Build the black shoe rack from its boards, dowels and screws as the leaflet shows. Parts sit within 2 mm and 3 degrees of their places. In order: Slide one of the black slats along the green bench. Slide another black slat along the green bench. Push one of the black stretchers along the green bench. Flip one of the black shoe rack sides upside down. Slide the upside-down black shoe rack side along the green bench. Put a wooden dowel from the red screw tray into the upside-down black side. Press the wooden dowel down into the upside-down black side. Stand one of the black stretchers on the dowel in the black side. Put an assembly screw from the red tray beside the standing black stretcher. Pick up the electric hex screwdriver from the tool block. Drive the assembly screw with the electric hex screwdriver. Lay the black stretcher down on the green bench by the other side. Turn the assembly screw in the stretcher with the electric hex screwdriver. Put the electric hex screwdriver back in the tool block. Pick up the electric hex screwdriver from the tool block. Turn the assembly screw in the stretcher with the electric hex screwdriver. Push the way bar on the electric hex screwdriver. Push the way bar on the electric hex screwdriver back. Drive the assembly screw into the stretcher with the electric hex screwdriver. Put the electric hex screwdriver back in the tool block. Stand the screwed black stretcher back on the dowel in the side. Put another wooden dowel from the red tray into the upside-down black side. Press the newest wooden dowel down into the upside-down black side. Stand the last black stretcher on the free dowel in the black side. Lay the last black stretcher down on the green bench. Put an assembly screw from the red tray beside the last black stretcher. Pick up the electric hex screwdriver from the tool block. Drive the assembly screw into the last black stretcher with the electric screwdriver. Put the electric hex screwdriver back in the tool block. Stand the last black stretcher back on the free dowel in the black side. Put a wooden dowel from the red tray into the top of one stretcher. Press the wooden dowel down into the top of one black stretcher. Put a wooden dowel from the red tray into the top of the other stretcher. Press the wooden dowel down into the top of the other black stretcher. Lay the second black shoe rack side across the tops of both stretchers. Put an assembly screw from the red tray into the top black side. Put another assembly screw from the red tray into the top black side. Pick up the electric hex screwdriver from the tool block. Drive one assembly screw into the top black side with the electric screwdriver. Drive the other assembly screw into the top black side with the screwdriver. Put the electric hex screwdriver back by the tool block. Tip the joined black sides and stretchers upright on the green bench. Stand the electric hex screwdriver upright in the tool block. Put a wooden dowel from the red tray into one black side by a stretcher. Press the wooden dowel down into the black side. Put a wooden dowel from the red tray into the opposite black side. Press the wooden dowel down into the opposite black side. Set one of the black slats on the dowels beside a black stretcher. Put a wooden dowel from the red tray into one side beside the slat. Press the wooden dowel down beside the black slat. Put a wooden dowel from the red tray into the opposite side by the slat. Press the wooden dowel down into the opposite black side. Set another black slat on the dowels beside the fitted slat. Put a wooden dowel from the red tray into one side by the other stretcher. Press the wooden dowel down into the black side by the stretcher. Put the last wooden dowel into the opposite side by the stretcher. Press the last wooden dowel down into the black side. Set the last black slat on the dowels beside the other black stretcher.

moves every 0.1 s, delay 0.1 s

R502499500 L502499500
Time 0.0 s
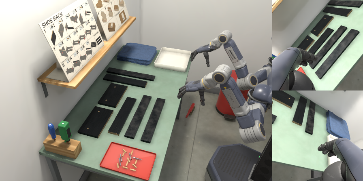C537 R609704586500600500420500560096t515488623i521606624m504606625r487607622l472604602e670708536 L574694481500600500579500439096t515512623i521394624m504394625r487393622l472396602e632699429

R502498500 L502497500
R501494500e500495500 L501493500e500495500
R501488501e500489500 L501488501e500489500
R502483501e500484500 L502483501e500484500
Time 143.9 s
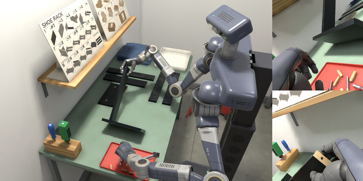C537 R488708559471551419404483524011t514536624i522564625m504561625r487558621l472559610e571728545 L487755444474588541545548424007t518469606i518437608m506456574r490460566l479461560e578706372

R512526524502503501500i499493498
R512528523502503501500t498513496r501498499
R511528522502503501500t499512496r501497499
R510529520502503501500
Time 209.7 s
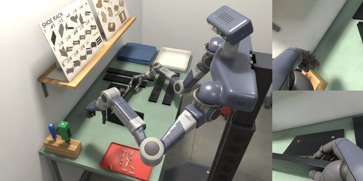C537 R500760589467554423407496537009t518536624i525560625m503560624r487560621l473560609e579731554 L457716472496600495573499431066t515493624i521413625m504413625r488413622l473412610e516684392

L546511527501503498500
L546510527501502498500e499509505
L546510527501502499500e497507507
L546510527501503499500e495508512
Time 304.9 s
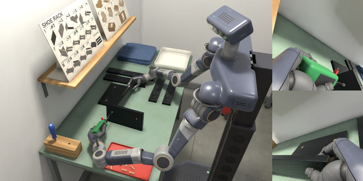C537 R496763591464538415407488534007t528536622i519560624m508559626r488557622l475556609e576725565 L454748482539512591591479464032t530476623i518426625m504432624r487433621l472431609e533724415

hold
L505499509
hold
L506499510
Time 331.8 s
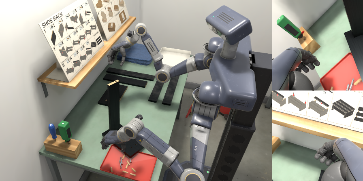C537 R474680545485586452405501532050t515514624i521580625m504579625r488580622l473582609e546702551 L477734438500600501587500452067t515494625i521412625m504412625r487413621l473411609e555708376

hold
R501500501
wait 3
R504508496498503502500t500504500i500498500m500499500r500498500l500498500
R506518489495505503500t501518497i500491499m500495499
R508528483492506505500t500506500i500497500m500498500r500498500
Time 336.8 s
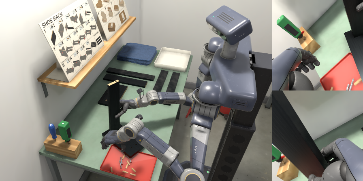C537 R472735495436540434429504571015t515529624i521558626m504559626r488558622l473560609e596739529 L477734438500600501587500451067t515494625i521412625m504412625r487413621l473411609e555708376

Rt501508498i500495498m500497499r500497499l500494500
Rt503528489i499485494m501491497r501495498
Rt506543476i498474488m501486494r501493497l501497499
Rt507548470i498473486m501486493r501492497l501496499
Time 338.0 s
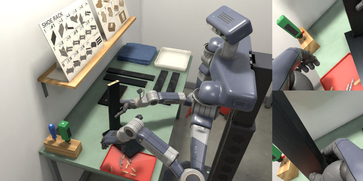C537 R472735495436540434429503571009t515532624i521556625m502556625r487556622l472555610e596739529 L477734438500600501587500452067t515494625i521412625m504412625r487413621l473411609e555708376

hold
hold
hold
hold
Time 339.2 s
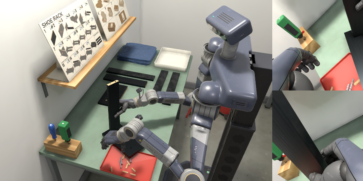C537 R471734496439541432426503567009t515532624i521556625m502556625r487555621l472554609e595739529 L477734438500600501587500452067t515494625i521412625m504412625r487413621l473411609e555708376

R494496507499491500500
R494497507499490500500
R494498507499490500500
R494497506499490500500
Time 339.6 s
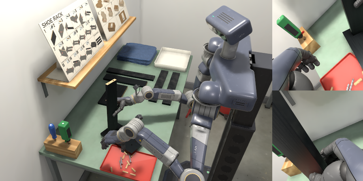C537 R468734498449540424417503556009t515531624i521555625m502556625r487555621l472554609e591738532 L477734438500600501587500452067t515494625i521412625m504412625r487413621l473411609e555708376

R495497506499491499500
R494498507499491499500
R494497507499490500500
R494497507499490500500
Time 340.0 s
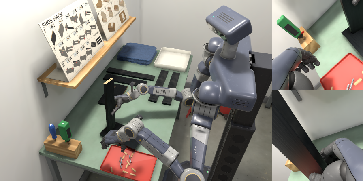C537 R465734500461540417410503543009t515531624i521555625m502556625r487555621l472554609e586737535 L477734438500600501587500452067t515494625i521412625m504412625r487413621l473411609e555708376

R494498506499491499500t507549469i498473486m503485492r501495498l501497499
R495499505500491499500
R496499504501491500500
R499500499503494500500
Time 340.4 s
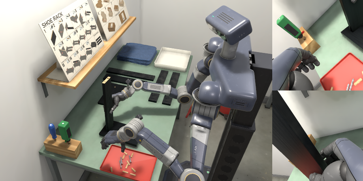C537 R463734502474541413405502530009t514531624i521555625m500555624r488555621l472554609e579734538 L477734438500600501587500452067t515494625i521412625m504412625r487413621l473411609e555708376

R502501495505498500500
R503501494504500500500
R503501497502501500500
hold
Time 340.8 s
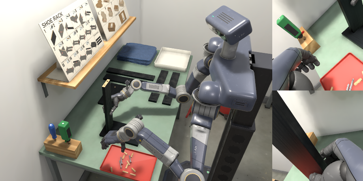C537 R463736500476546414404500527009t514531624i521555625m501555624r488555621l472554609e577733539 L477734438500600501587500452067t515494625i521412625m504412625r487413621l473411609e555708376

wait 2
R501499500500500500500t502529489i499486494m503492496r500498499l501498499
Rt500501500i500499500m500499500r500500501l499500500
Rt500499500i500502500m499501500r500502500l500502500
Rt500498499i500503500m499503500r500503500l499503500
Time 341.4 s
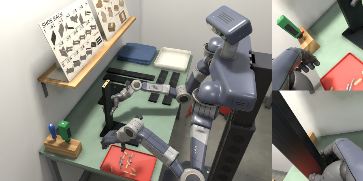C537 R463736500476546415404499527012t514529625i521556626m501556625r487556622l471554609e577733538 L477734438500600501587500451067t515494625i521412625m504412625r487413621l473411609e555708376

Rt500498499i500504500m499504500r500504499l500504500
Rt500495500i500508500m499509500r500506499l500509500
Rt501489500i500515500m501513500r499516500l501519500
Rt501487500i500519500m501516500r499520501l501521500
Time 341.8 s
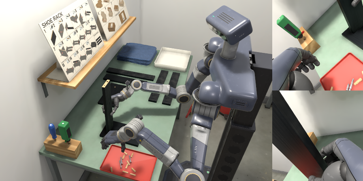C537 R463736500476546415404499527023t514525624i521562625m500562625r487561621l471561609e577733538 L477734438500600501587500452067t515494625i521412625m504412625r487413621l473411609e555708376

Rm502514500
Rt500496500m502509500r501508500l501509500
hold
hold
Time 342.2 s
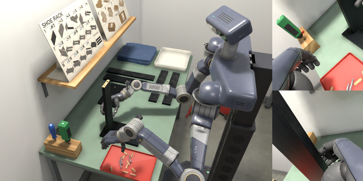C537 R463736500476546415404499527050t515514624i521579626m503578625r487579622l472581609e577733538 L477734438500600501587500452067t515494625i521412625m504412625r487413621l473411609e555708376

Rm501501500
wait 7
R502499504
R504499508
R507499517
R510498526
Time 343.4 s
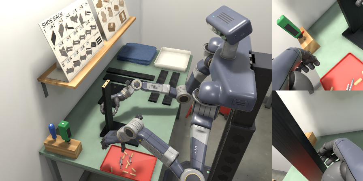C537 R463736502476546415404499527050t515514624i521579626m504580625r487580622l473582609e577733539 L477734438500600501587500452067t515494625i521412625m504412625r487413621l473411609e555708376

R514497535501499500500
R518496541503499500500
R522496541507499499500
R525496536512498498500
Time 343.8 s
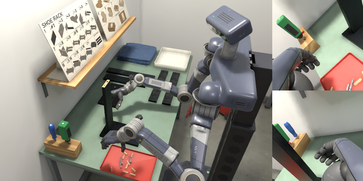C537 R469735516476548416404499527050t515514624i521579626m504580625r487580622l473582609e581734542 L477734438500600501587500451067t515494625i521412625m504412625r487413621l473411609e555708376

R527496533516497497500
R527496531517496497500
R527496531517496497500
R528496531518497496500
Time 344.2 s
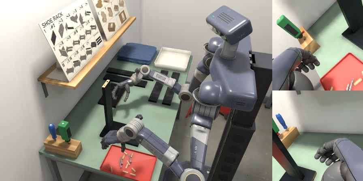C537 R480734531481566427403497523050t515514624i521579626m504580625r487580622l473582609e584735545 L477734438500600501587500451067t515494625i521412625m504412625r487413621l473411609e555708376

R528496531518497496500
R527497531517496497500
R527496531517496497500
R527496530517497497500
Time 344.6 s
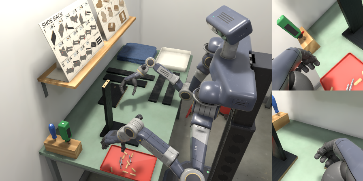C537 R492733546487583446402496517050t515514624i521579626m504580625r487580622l473582609e586735548 L477734438500600501587500452067t515494625i521412625m504412625r487413621l473411609e555708376

R527497530517497497500
R528498530517497496500
R528497531517497496500
R527497531517497497500
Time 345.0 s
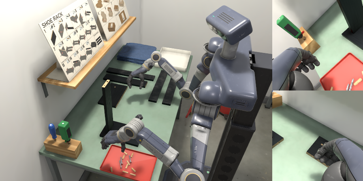C537 R504733560493595469401497513050t515514624i521579626m504580625r487580622l473582609e587735551 L477734438500600501587500451067t515494625i521412625m504412625r487413621l473411609e555708376

R525498528516497497500
R523498525514497497500
R519498520511498498500
R513499514508499498500
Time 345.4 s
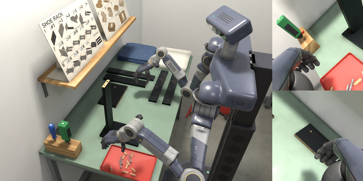C537 R515732573498600492400499508050t515514624i521579626m504580625r487580622l473582609e590735553 L477734438500600501587500451067t515494625i521412625m504412625r487413621l473411609e555708376

R508499508505499499500
hold
hold
hold
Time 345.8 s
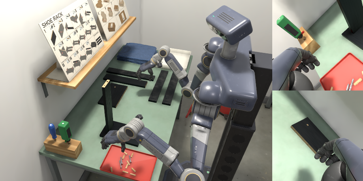C537 R519732578500600500400500506050t515514624i521579626m504580625r487580622l473582609e591736553 L477734438500600501587500452067t515494625i521412625m504412625r487413621l473411609e555708376

Li500499500m500501500
Lt500504500i498495500m500511498r501506499l500501501
Lt500511500i496488500m501533481r501527490l502517502
Lt500516499i495485499m502539463r502545467l506543490
Lt500514498i496488498m502530458r502538453l507550464
Lr501518460l503530451
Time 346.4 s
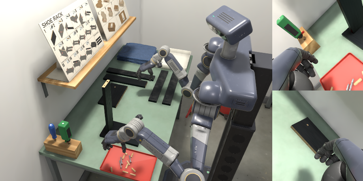C537 R519732578500600500400500506050t515514624i521579626m504580625r487580622l473582609e591736553 L477734438500600501587500452067t515504625i518400625m505444606r488441610l475431610e555708376

Lr501504480l501508465
Lm500501494l499497486
Lm500500495r501500498l500499496
Lr500500498l500499497
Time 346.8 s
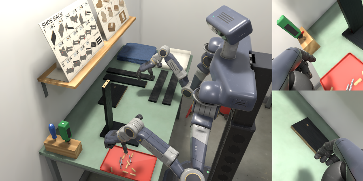C537 R519732578500600500400500506050t515514624i521579626m504580625r487580622l473582609e591736553 L477734438500600501587500452071t515512623i515395624m506457578r490460570l478462563e555708376

Lr500499496
hold
Lr500500498
hold
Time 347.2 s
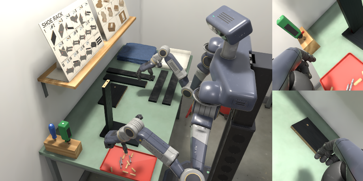C537 R519732578500600500400500506050t515514624i521579626m504580625r487580622l473582609e591736553 L477734438500600501587500452071t515512623i515395624m506457574r490460566l478461560e555708376

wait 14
Le497485491
Le495469482
L501499500e494463481
L501499500500500500500e493462484
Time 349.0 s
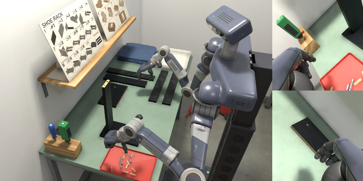C537 R519732578500600500400500506050t515514624i521579626m504580625r487580622l473582609e591736553 L477734438500600500587500451071t515512623i515395624m506457574r490460566l478461560e554701372

Le493461487
Le493460489
Le492459492
Le491459495
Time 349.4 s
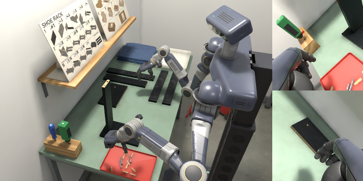C537 R518732578500600500400500506050t515514624i521579626m504580625r487580622l473582609e591735553 L477734438500600500587500451071t515512623i515395624m506457574r490460566l478461560e551684366

Le491460498
Le489460501
Le490462504
hold
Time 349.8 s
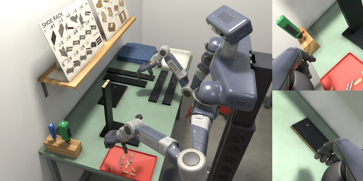C537 R518732578500600500400500506050t515514624i521579626m504580625r487580622l473582609e591735553 L477734438501600500587500451071t515512623i515395624m506457574r490460566l478461560e547666365

Le497492502
hold
hold
hold
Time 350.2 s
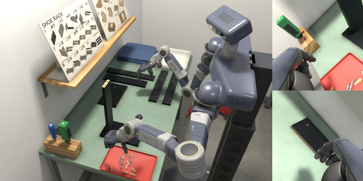C537 R518732578500600500400500506050t515514624i521579626m504580625r487580622l473582609e591735553 L477734438500600500587500451071t515512623i515395624m506457574r490460566l478461560e546659366

hold
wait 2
L507508497500503500500t500490501i500505501
L513518493500506500500
L519527489500508501500t500491501i500505501
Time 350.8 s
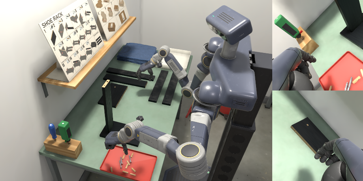C537 R518732578500600500400500506050t515514624i521579626m504580625r487580622l473582609e591735553 L479737437501600500586499449064t515507624i515400625m506457574r490460566l478461560e547660365

L524534487500511501500t500493500i500501499
L526538486500512500500t500493499e514508495
L525538486500512500500t500493497
L523535487500511500500t500494493
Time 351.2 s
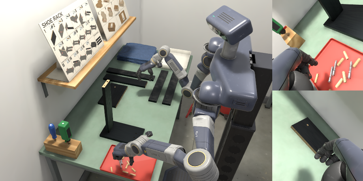C537 R519732578500600500400500506050t515514624i521579626m504580625r487580622l473582609e591736553 L488752431500600500576500436050t515497623i515407627m506457574r490460566l478461560e554665362

L520530489500510500500t500496493
L515521492500507500500t500497495i500492498
L510513494500505500500t500494491i499491498
L506506498t500494491
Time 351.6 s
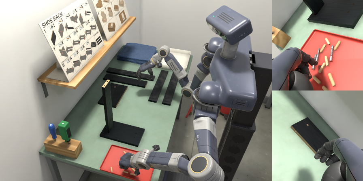C537 R518732578500600500400500506050t515514624i521579626m504580625r487580622l473582609e591736553 L496764427500600501568500426045t515491616i515404627m506457574r490460566l478461560e558670361

Lt501493492i500496499
L501500501t501495496
Lt500496498
Lt501494499
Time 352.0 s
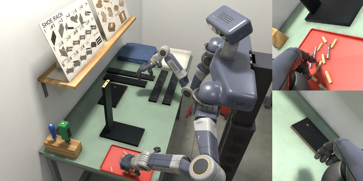C537 R518732578500600500400500506050t515514624i521579626m504580625r487580622l473582609e591735553 L496765427500600501567500425040t516483607i515398625m506457574r490460566l478461560e560672361

hold
hold
L501502500
L501506500
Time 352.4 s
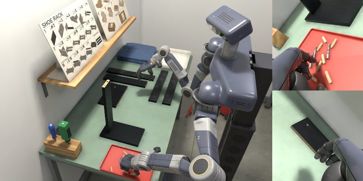C537 R519732578500600500400500506050t515514624i521579626m504580625r487580622l473582609e591736553 L496765427500600501567500425035t517478606i515398625m506457574r490460566l478461560e560672361

L501509500499500501500
L501510500t499501500i500507502l501500499
L501509500t499504500i500501500l501500500e495505502
L502508500t499500500i500504500e495504502
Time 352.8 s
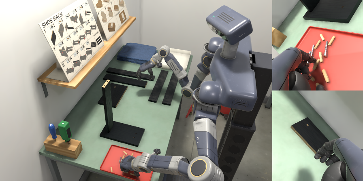C537 R519732578500600500400500506050t515514624i521579626m504580625r487580622l473582609e591735553 L496769427499600500567501425035t517478606i515400625m506457574r490460566l479461560e559674362

L504509501t500499500i500503500e494503502
L505510502i501502500e493502502
L508509503e492499502
L511509504e493500502
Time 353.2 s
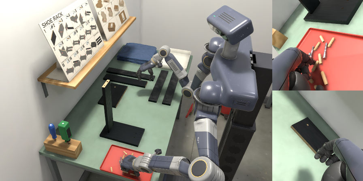C537 R519732578500600500400500506050t515514624i521579626m504580625r487580622l473582609e591735553 L497769428496600502567504426033t516478606i512402625m506457574r490460566l479461560e559675362

L512509506t500502500i504501501e496503501
L512508506t500493498i504519504m500500498r500499498l500500498e498506501
L511507505t501484495i505537503m500500497r500500497l500500497
L509505503t502480493i506546500m500500497r500500497
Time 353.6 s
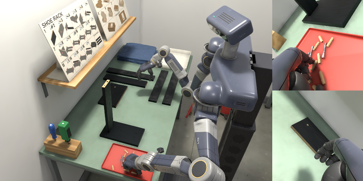C537 R519732578500600500400500506050t515514624i521579626m504580625r487580622l473582609e591736553 L499769431496600502567505426031t516475605i511402625m506457573r490460565l479461559e559675362

L508504499t502487496i506542499m500500497r500500497l501500497
L506502495t501493498i506537496m500500497r500500497
L504500494t501497500i505528493m500500497r500500497l501499498
L502496495t501497500m500500497r500500497l500500498
